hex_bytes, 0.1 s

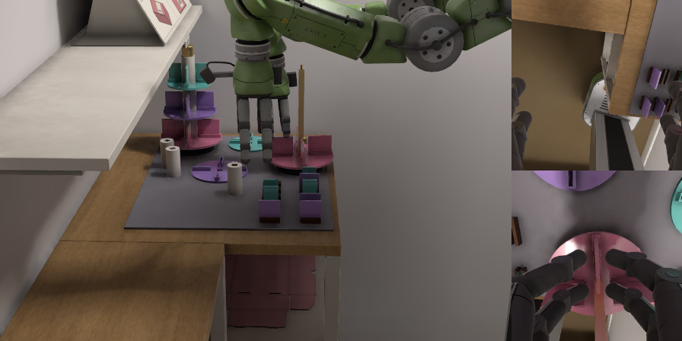R 45 623 1790, 8 100 3, -7 -2 100, 16, tips 18 -16 147, 18 16 147, -18 16 146, -18 -16 146. L -8 489 1351, 0 100 0, -6 0 100, 126, tips 18 74 147, 18 -74 147, -18 -74 147, -18 74 147. Base. Camera 721, 0 37 93, 100 1 0

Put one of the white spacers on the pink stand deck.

8367C07D18287D793DAD78007D080080082D8008008308008007D3800800800800800800800000800800800800800800800800800800800800800800800
